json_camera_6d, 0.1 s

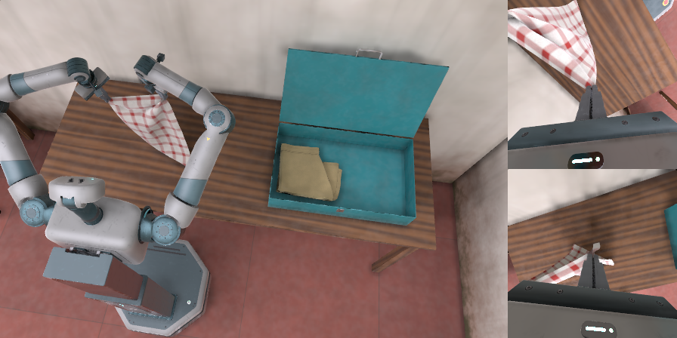R -389 -316 1659, 2 22 98, 84 52 -13, 3. L -633 -304 1652, 2 22 97, -66 73 -15, 2. Base. Camera 2601, 1 -42 -91
{"right": {"position": [-0.389, -0.316, 1.659], "rotation": [0.538, -0.825, 0.172, 0.843, 0.522, -0.133], "gripper": 0.003}, "left": {"position": [-0.633, -0.304, 1.652], "rotation": [0.750, 0.641, -0.165, -0.661, 0.734, -0.153], "gripper": 0.002}, "base": [0.000, 0.000, 0.000]}

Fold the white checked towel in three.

{"right": {"position": [-0.382, -0.340, 1.638], "rotation": [0.566, -0.814, 0.129, 0.824, 0.553, -0.123], "gripper": 0.000}, "left": {"position": [-0.627, -0.339, 1.637], "rotation": [0.725, 0.673, -0.143, -0.688, 0.716, -0.116], "gripper": 0.000}, "base": [0.000, 0.000, 0.000]}
